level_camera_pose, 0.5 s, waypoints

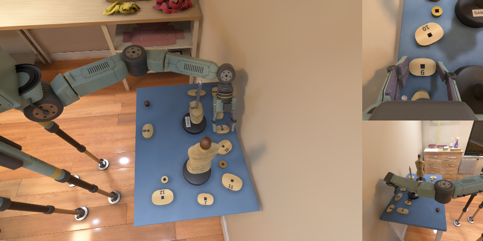R 200 712 384, 7 85 -52, -99 -1 -15, 65. Base. Camera 1518, 1 86 51, 100 -1 0
R550678346507585448401499485065 B500500500

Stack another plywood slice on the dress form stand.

R550658346512588454409528531059
